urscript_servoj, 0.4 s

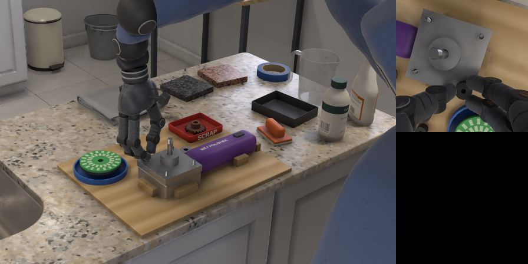R joints 123 10 -112 97 -77 35 70, 706 57 1013, -10 -8 -99, -22 97 -6, 12, tips 0 -19 178, 15 15 178, -15 16 178. Torso joints 566. Base. Camera -369 880 1784, 65 -60 -47, -66 -75 4
servoj([2.1398, 0.1753, -1.9489, 1.6898, -1.3487, 0.6090, 1.2145])
rq_move(235)
set_thumb([0.000, -0.019, 0.178])
set_index([0.015, 0.015, 0.178])
set_middle([-0.015, 0.016, 0.178])
set_torso([0.566])
set_base([0.000, 0.000, 0.0000])

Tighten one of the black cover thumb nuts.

servoj([2.1222, 0.1766, -1.9273, 1.6873, -1.3757, 0.5987, 1.9962])
rq_move(255)
set_thumb([0.000, -0.012, 0.174])
set_index([0.015, 0.014, 0.178])
set_middle([-0.015, 0.012, 0.177])
set_base([0.000, 0.000, -0.0001])
